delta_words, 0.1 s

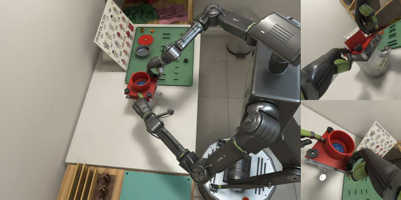R -83 1160 968, 1 100 0, -90 1 43, 23, tips 14 27 124, 24 65 126, 6 65 125, -10 40 65, -21 39 59. L -164 1213 809, -28 82 51, 40 58 -71, 0, tips 33 -78 95, 29 -110 121, 5 -40 64, -10 -38 58, -22 -37 55. Base. Camera 2087, -8 82 57, 100 9 0

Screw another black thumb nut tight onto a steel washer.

R down 1 tipnear 1 cw 10 close 16t501505499i500497499m500498500r500500500l500500501 L down 4 near 1 tipnear 1t500500500i499507503m500500500r500500500l500500500 B500500500
